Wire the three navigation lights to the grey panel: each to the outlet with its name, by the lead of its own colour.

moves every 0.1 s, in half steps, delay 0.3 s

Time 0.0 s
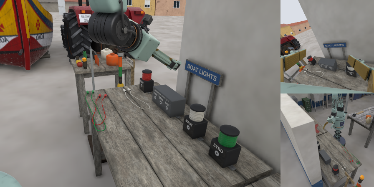C525 R521547451552534578565543438176e468401371

hold
R497504507
R494508516500498500490
R487518535499494503500
R480530552501488504488
R475540570501480509500
R470548585503472515489
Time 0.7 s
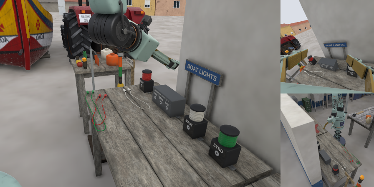C525 R520548454551534579566544439166e468403373

R470550588502468518500
R468554589502464518489
R469554586499462517500
R470554585498460516488
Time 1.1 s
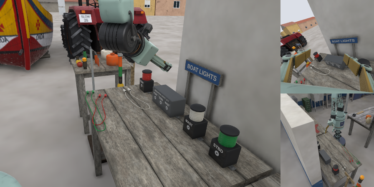C525 R515556468538536585570549449146e472408379

R472554584496458512500
R474556583497458509489
R474554583494458506500
R472556584494458502489
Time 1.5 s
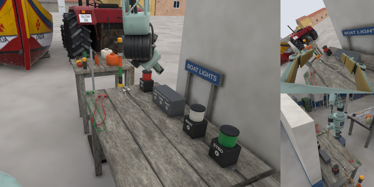C525 R508567486512539591575556466125e482418386

R475556582494460499500
R479558579492462496489
R477556578492462491500
R479552577492464488489
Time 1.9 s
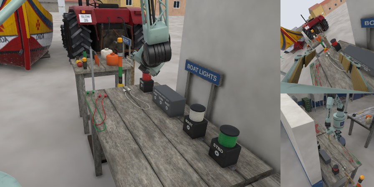C525 R502579504485542589581558486106e490430394

R481554575492466484500
R481554575492468481488
R481554573493470478500
R484556573492472477488
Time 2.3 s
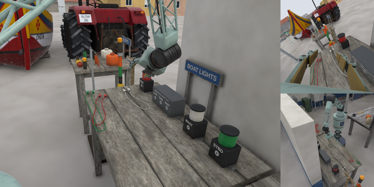C525 R498590520465549580585552506086e495444404

R483554572492474474500
R483554572494476473489
R485556570494478470500
R486556572496480469489
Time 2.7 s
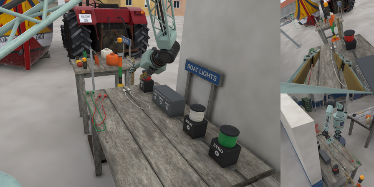C525 R494603537455561565589539525065e492461417

R486556572498480468500
R487558571497482466489
R487564571497484466500
R487566574499486467489
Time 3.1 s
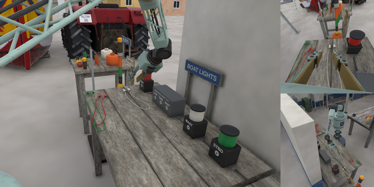C525 R491613550457571556589525538046e488471425

R492568570503490472500
R492562560504494481500
R497548543507498488500
R499536527
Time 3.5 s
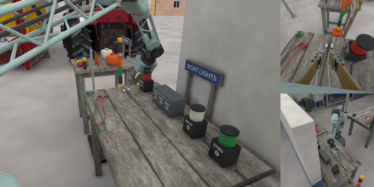C525 R488627564466581548586507550026e480487435

R500520514
R503512508
R502506503
hold
